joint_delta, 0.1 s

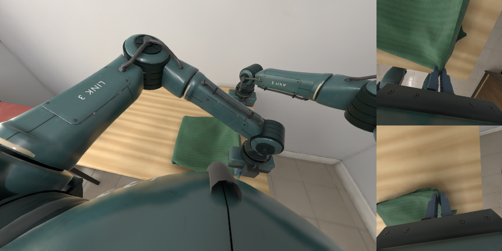R joints 90 18 -107 63 -86 70 -135, 594 -114 93, 10 0 -99, 1 -100 0, 9. L joints 97 -10 -110 97 94 -68 107, 295 -124 94, 1 -2 -100, 2 -100 2, 6. Torso joints 405. Base. Head 12 50. Camera 105 16 529, 63 13 -77, 21 -98 0

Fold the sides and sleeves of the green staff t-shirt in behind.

R498500500499500499500497 B500500500 E499499
